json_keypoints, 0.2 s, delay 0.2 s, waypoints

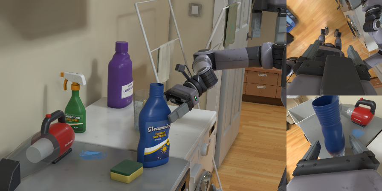R 592 -187 167, 88 15 -45, 18 -98 1, 94. L 341 -24 430, 0 0 -100, 0 -100 0, 94. Camera 1307 1073 610, -44 -86 -26, -89 45 4
{"right": {"points": [486.3, -205.5, 221.6, 581.7, -131.0, 166.9, 602.0, -243.1, 168.1]}, "left": {"points": [340.9, -23.5, 550.0, 340.8, -80.6, 430.1, 340.6, 33.4, 430.0]}}

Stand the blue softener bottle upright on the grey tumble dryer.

{"right": {"points": [424.2, -219.6, 252.2, 519.1, -144.4, 197.6, 539.4, -256.6, 197.4]}, "left": {"points": [340.7, -23.5, 550.2, 340.6, -80.6, 430.2, 340.5, 33.4, 430.2]}}
